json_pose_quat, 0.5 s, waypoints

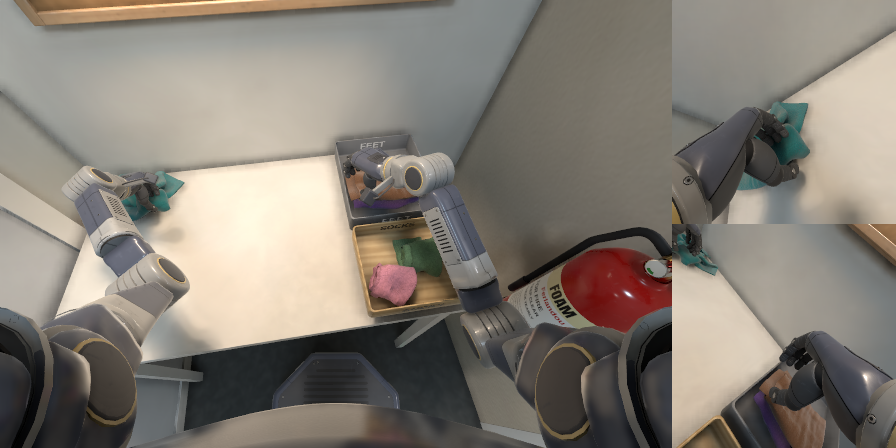R 558 -52 976, 22 16 -96, 78 56 27, 44, tips 15 17 124, 21 76 125, 4 76 125, -13 77 122, -28 79 109. L 593 543 854, 3 1 -100, -95 -30 -3, 44, tips 15 -17 124, 21 -76 126, 4 -76 125, -12 -77 121, -27 -79 109. Base. Head 0 58. Camera 103 1 1507, 53 0 -85, 0 -100 0
{"right": {"position": [0.558, -0.052, 0.976], "rotation": [0.062, 0.450, 0.882, 0.123], "gripper": 0.044, "thumb": [0.015, 0.017, 0.124], "index": [0.021, 0.076, 0.125], "middle": [0.004, 0.076, 0.125], "ring": [-0.013, 0.077, 0.122], "little": [-0.028, 0.079, 0.109]}, "left": {"position": [0.593, 0.543, 0.854], "rotation": [0.013, -0.805, 0.593, -0.007], "gripper": 0.044, "thumb": [0.015, -0.017, 0.124], "index": [0.021, -0.076, 0.126], "middle": [0.004, -0.076, 0.125], "ring": [-0.012, -0.077, 0.121], "little": [-0.027, -0.079, 0.109]}, "base": [0.000, 0.000, 0.000], "head": [-0.001, 1.012]}

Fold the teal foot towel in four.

{"right": {"position": [0.558, -0.053, 0.976]}, "left": {"position": [0.593, 0.545, 0.819], "rotation": [0.014, -0.806, 0.592, -0.007]}}
